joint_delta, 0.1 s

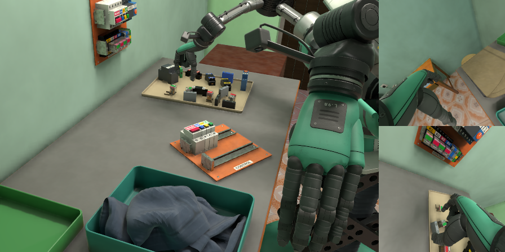R joints 140 60 -124 114 70 -89 102, 533 -312 131, 0 1 -100, 62 -79 -1, 39, tips 15 10 125, 15 84 126, 6 43 74, -10 41 65, -22 40 59. L joints 131 78 -81 85 55 -111 55, 470 577 326, -1 1 -100, -42 -91 0, 96, tips 15 12 123, 21 -106 124, 4 -106 125, -13 -107 122, -28 -104 102. Torso joints 166. Base. Camera 641 903 628, -9 -86 -50, -100 8 4

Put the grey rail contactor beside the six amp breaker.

R489577512456456529381499t500500500i500500500m500500500r500499501l500500500 L502499501499499499499500 T499 B500500500
